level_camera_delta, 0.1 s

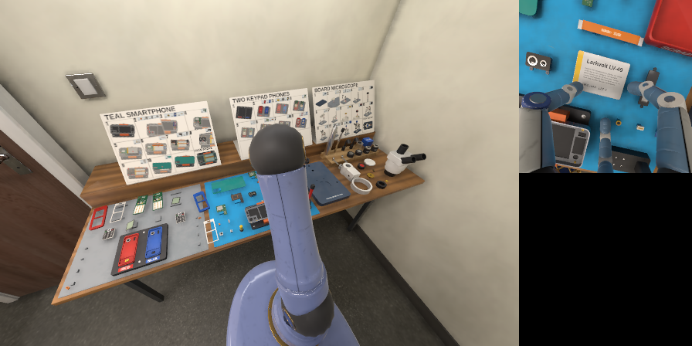R 84 622 532, -15 96 22, 99 13 8, 73, tips 0 -45 146, 39 22 146, -38 21 146. Base. Camera 648, 0 69 72, 100 0 0

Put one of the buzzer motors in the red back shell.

R504500494500500500501t500500501i500500500m498501500 B500500500
